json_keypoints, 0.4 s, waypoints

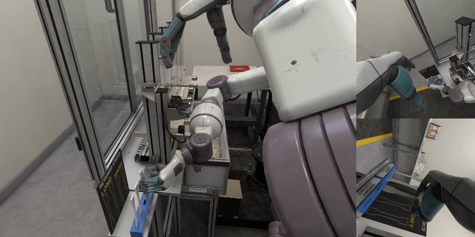R 624 404 424, 92 30 -26, -29 95 7, 0, tips 24 44 134, 27 70 136, 9 55 81. L 439 335 851, 0 0 -100, -88 -47 0, 119, tips 21 14 152, 30 -130 154, 6 -130 154. Base. Camera 252 825 984, 39 -77 -50, -90 -43 -3
{"right": {"points": [513.3, 367.7, 454.8, 626.4, 394.3, 423.4, 620.6, 413.4, 424.9], "thumb": [23.9, 43.7, 133.5], "index": [27.1, 69.9, 135.7], "middle": [8.7, 55.1, 81.5]}, "left": {"points": [438.2, 335.1, 971.5, 377.3, 302.4, 851.2, 499.9, 368.0, 851.7], "thumb": [21.4, 13.7, 151.9], "index": [29.9, -129.6, 153.6], "middle": [5.8, -130.1, 154.5]}, "base": [0.0, 0.0, 0.000]}

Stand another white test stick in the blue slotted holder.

{"right": {"points": [518.4, 367.8, 453.2, 631.4, 394.6, 421.4, 625.6, 413.6, 422.9], "thumb": [24.4, 46.5, 132.4], "index": [28.1, 67.0, 133.8], "middle": [8.6, 55.0, 82.1]}, "left": {"points": [438.1, 335.1, 971.5, 377.2, 302.4, 851.3, 499.8, 367.9, 851.8]}, "base": [-0.1, 0.1, 0.000]}
